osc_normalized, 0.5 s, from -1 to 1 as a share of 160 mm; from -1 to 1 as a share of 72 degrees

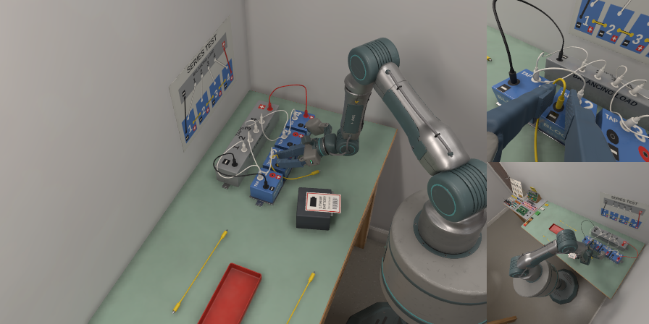R 634 -132 95, 83 37 -42, 41 -91 0, 22. Camera -12 893 1447, 41 -52 -75, -83 -56 -7

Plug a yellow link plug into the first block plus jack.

[-0.320, -0.183, 0.154, -0.038, 0.158, -0.005, 0.41]
